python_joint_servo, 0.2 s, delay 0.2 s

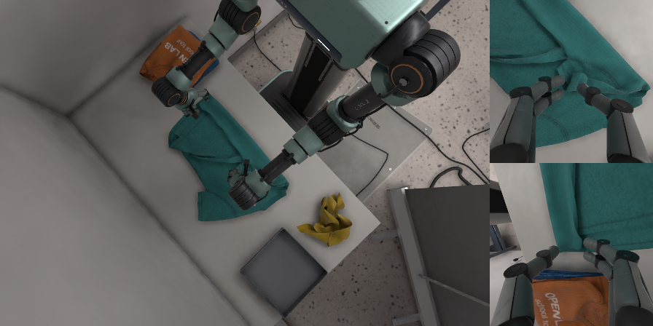R joints 7 -5 76 3 -99 7, 380 -186 81, -30 13 -95, 95 -8 -31, 36, tips 0 -27 146, 12 26 146, -12 26 147. L joints 14 -6 66 8 -92 -51, 438 117 87, -21 -22 -95, -62 79 -5, 18, tips 0 17 144, 12 -18 145, -12 -18 145. Torso joints 941. Base. Camera 496 179 1322, -7 -7 -99, -74 67 0
right.servo_j([0.116, -0.080, 1.322, 0.048, -1.734, 0.126])
right.gripper.move(0.036)
right.move_thumb(0.000, -0.027, 0.146)
right.move_index(0.012, 0.026, 0.146)
right.move_middle(-0.012, 0.026, 0.147)
left.servo_j([0.245, -0.113, 1.160, 0.137, -1.605, -0.887])
left.gripper.move(0.018)
left.move_thumb(0.000, 0.017, 0.144)
left.move_index(0.012, -0.018, 0.145)
left.move_middle(-0.012, -0.018, 0.145)
torso.move(0.941)
base.move(0.000, 0.000, 0.000)

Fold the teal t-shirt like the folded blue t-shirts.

right.servo_j([0.117, -0.080, 1.321, 0.048, -1.733, 0.126])
right.gripper.move(0.037)
right.move_thumb(0.000, -0.028, 0.146)
right.move_index(0.012, 0.027, 0.146)
right.move_middle(-0.012, 0.027, 0.147)
left.servo_j([0.119, -0.093, 1.316, 0.181, -1.521, -0.638])
left.gripper.move(0.027)
left.move_thumb(0.000, 0.023, 0.145)
left.move_index(0.012, -0.021, 0.146)
left.move_middle(-0.012, -0.021, 0.146)
